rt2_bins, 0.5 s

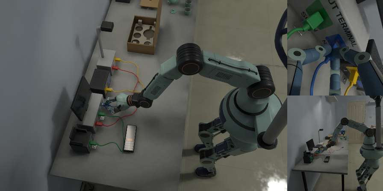R 702 24 63, 86 -9 -50, 17 -88 44, 7, tips 0 -16 145, 2 1 144, -14 8 146. Base. Camera 446 743 1338, 4 -53 -85, -100 -9 1

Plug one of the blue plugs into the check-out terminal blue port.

0 133 127 128 128 129 130 255 127 132 126 125 125 126 132 126 125 128 128 128
